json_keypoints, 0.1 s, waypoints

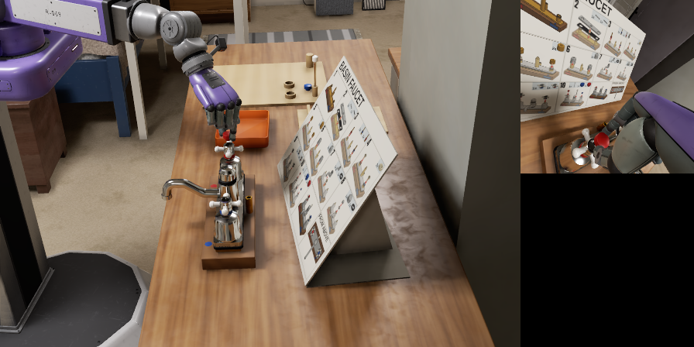R 604 -268 159, 1 -3 -100, 73 -69 2, 1, tips 15 32 122, 16 63 122, 7 32 70, -8 28 64, -17 31 56. Camera 832 -1481 824, -11 84 -53, 99 11 -4
{"arm": {"points": [603.8, -264.6, 278.6, 596.9, -261.1, 158.4, 611.9, -275.3, 158.9], "thumb": [15.2, 32.2, 121.7], "index": [15.9, 63.5, 122.4], "middle": [7.1, 32.2, 69.9], "ring": [-8.0, 28.5, 64.4], "little": [-17.1, 31.0, 56.3]}}

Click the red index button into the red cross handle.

{"arm": {"points": [604.3, -264.4, 274.8, 597.7, -261.8, 154.6, 612.2, -275.5, 155.2], "thumb": [16.1, 45.1, 117.5], "index": [17.7, 51.4, 119.5], "middle": [7.0, 31.9, 70.2], "ring": [-8.1, 28.4, 63.6], "little": [-16.7, 31.1, 56.9]}}
